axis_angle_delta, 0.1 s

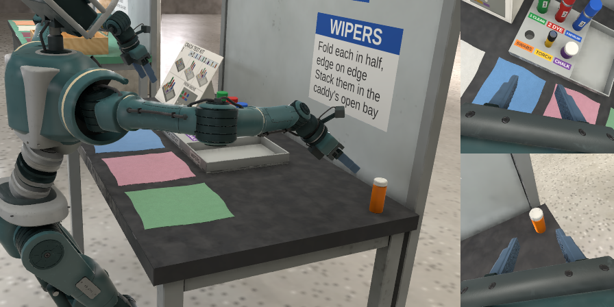R 612 -518 1006, 70 -34 -63, -44 -90 0, 64. L 415 220 1106, 50 1 -86, 0 -100 0, 66. Base. Camera -451 -1359 1500, 58 74 -35, 80 -60 5

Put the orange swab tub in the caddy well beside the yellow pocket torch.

right position: 0.2 -0.2 -0.2; gripper: 6.0
left position: 0.0 0.0 0.0
base: 0.0 0.0 0.0
